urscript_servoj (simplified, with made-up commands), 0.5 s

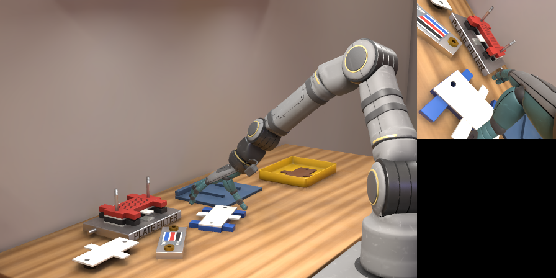R joints 52 33 37 107 15 16 -57, 535 -103 837, 3 -4 -100, 95 31 2, 81, tips 13 -27 93, 18 105 94, 4 106 95. Torso joints 475. Base. Camera -305 1116 1337, 57 -79 -22, -81 -58 0
servoj([0.9072, 0.5683, 0.6484, 1.8604, 0.2572, 0.2767, -0.9895])
rq_move(0)
set_thumb([0.013, -0.027, 0.093])
set_index([0.018, 0.105, 0.094])
set_middle([0.004, 0.106, 0.095])
set_torso([0.475])
set_base([0.000, 0.000, 0.0000])

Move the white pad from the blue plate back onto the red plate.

servoj([0.9076, 0.6245, 0.6453, 1.8653, 0.2458, 0.2271, -1.0121])
set_index([0.018, 0.106, 0.093])
